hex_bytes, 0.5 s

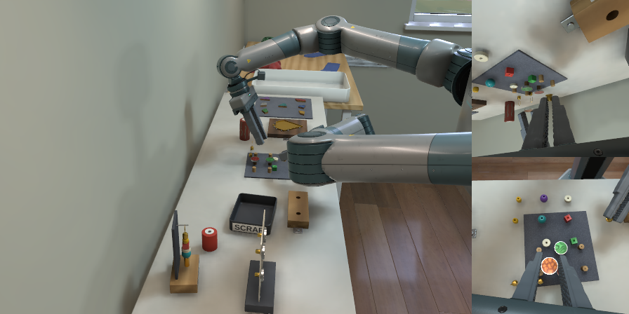R 88 636 1353, 41 90 -13, -31 0 -95, 28. L 154 629 1217, -67 55 49, -59 0 -81, 8. Base. Camera 722, 0 46 89, 100 -1 0

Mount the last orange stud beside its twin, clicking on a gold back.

A55C1A8758553F2665FF5748CEB4C5840AFB81DFFF800800800
